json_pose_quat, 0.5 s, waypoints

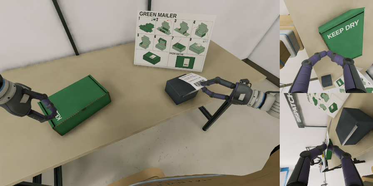R 345 -382 956, 79 59 -18, -14 -10 -98, 0, tips 0 -5 145, 0 5 146. L 410 175 954, 16 -25 -96, 99 4 16, 0, tips 0 8 146, 0 -5 146. Base. Head -19 50. Camera 95 -27 1338, 60 -21 -77, -33 -94 0
{"right": {"position": [0.345, -0.382, 0.956], "rotation": [0.575, -0.685, 0.344, -0.286], "gripper": 0.000, "thumb": [0.000, -0.005, 0.145], "index": [0.000, 0.005, 0.146]}, "left": {"position": [0.410, 0.175, 0.954], "rotation": [0.146, 0.692, 0.706, -0.030], "gripper": 0.000, "thumb": [0.000, 0.008, 0.146], "index": [0.000, -0.005, 0.146]}, "base": [0.000, 0.000, 0.000], "head": [-0.334, 0.881]}

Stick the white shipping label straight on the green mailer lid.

{"right": {"position": [0.400, -0.209, 0.960], "rotation": [0.568, -0.719, 0.336, -0.218], "thumb": [0.000, 0.016, 0.132], "index": [0.000, -0.026, 0.124]}, "left": {"position": [0.502, 0.241, 0.941], "rotation": [0.279, 0.543, 0.790, -0.060], "thumb": [0.000, 0.006, 0.145], "index": [0.000, -0.001, 0.145]}, "head": [-0.332, 0.881]}
